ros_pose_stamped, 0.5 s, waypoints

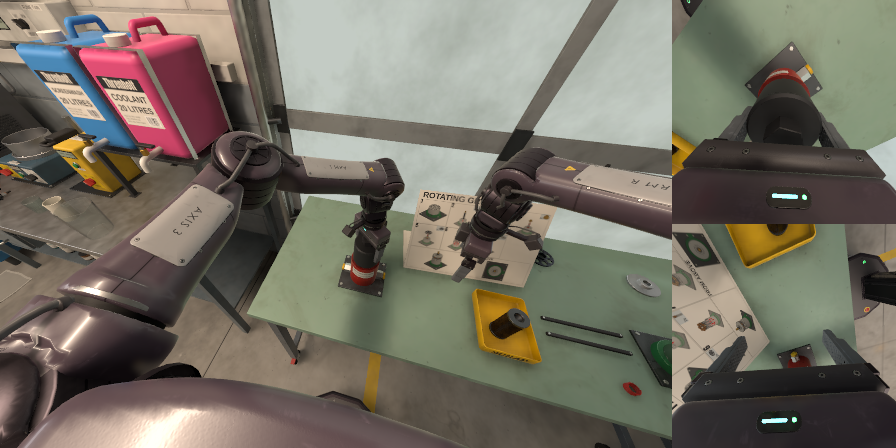R 538 -224 1103, 0 0 -100, -96 28 0, 110. L 568 25 1032, 0 0 -100, 70 72 0, 85. Base. Camera 135 18 1613, 65 17 -74, 25 -97 0
right_pose: {position: {x: 0.5376, y: -0.2244, z: 1.1031}, orientation: {x: -0.600, y: 0.800, z: 0.001, w: 0.002}}
right_gripper: {position: 0.1099}
left_pose: {position: {x: 0.5684, y: 0.0250, z: 1.0322}, orientation: {x: 0.376, y: 0.926, z: 0.000, w: 0.002}}
left_gripper: {position: 0.0847}
base: {forward: 0.0000, left: 0.0000, turn_left: 0.000}

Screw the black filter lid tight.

right_pose: {position: {x: 0.5370, y: -0.2246, z: 1.1028}, orientation: {x: -0.601, y: 0.799, z: 0.000, w: 0.002}}
left_pose: {position: {x: 0.5667, y: 0.0257, z: 1.0321}, orientation: {x: 0.827, y: 0.562, z: 0.001, w: 0.003}}
left_gripper: {position: 0.0747}
base: {forward: -0.0002, left: 0.0002, turn_left: 0.000}
